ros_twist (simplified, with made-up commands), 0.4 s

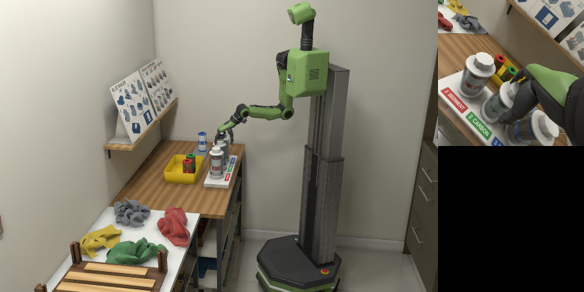R 426 -236 201, 6 -2 -100, 98 -21 7, 54, tips 15 0 124, 21 94 126, 6 44 74, -10 40 66. Base. Camera 1222 2077 1141, -29 -88 -37, -95 32 -1

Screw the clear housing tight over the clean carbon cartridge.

twist: {linear: {x: -0.037, y: -0.054, z: -0.005}, angular: {x: 0.10, y: -0.08, z: -0.26}}
gripper: {position: 0.055}
thumb: {thumb_x: 0.000, thumb_y: 0.000, thumb_z: 0.000}
index: {index_x: -0.008, index_y: -0.002, index_z: 0.000}
middle: {middle_x: 0.000, middle_y: 0.000, middle_z: 0.000}
ring: {ring_x: 0.000, ring_y: 0.000, ring_z: 0.000}
cmd_vel: {linear: {x: 0.000, y: 0.000}, angular: {z: 0.000}}
